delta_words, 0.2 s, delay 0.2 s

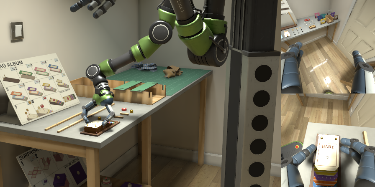R -194 504 1554, -27 75 -61, -95 -11 29, 60, tips 0 -40 138, 12 38 139, -12 38 139. L -141 24 1008, -73 57 -38, -47 -1 88, 126, tips 0 75 145, 12 -74 147, -12 -74 147. Base. Camera 547, 0 24 97, 100 0 0

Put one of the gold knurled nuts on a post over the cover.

R up 13 tipaway 0 close 1t500500500i500500501m500500500 L right 0 B500500500
